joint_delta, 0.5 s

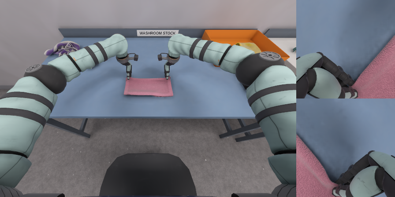R joints 94 39 -82 64 115 -88 67, 611 -116 829, -50 -3 -87, 86 6 -50, 0, tips 14 28 105, 18 40 105, 3 41 104. L joints 86 37 -66 65 106 -99 71, 611 115 830, -49 3 -87, -87 6 50, 0, tips 12 -28 105, 18 -41 105, 3 -39 105. Torso joints 175. Base. Head 0 46. Camera 184 0 1275, 52 0 -85, 0 -100 0

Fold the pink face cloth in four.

R500501500502498501501532t498485499i500524501m500523501 L500501500502499501501533t501516500i500477501m500474501
